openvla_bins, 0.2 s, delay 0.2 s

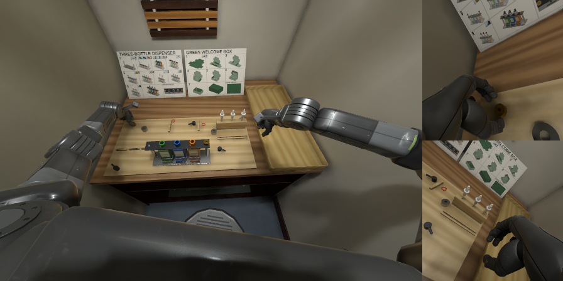R 217 -43 593, 0 57 82, -6 -82 57, 24, tips 14 28 124, 24 66 125, 6 67 125, -10 41 65, -22 39 59. L -491 -116 867, 1 57 82, 43 74 -52, 42, tips 15 -18 124, 24 -75 125, 6 -75 125, -10 -40 66, -21 -39 60. Base. Camera 691, 0 -57 -82

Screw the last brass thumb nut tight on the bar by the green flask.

128 128 128 128 128 128 64 128 128 128 128 128 128 128 128 128 128 128 128 128 128 128 128 130 131 128 128 128 97 128 125 128 128 130 128 128 130 128 128 128 128 128 128 128 128 128 128
